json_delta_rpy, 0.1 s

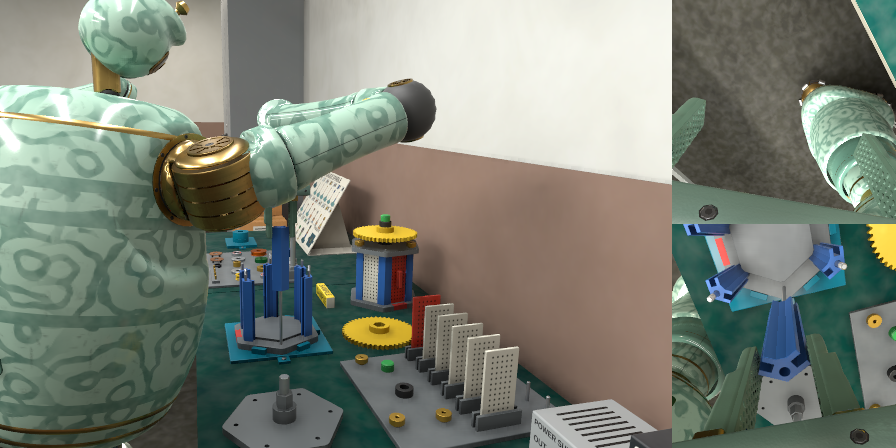R 399 -79 260, -1 0 -100, 74 -67 0, 34. L 382 399 323, 0 1 -100, 0 -100 -1, 110. Base. Camera -400 -737 487, 82 54 -20, 55 -83 1

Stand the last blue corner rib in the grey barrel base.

{"right": {"position": {"x": 0.1, "y": -0.4, "z": -17.3}, "grip": 0.27}}
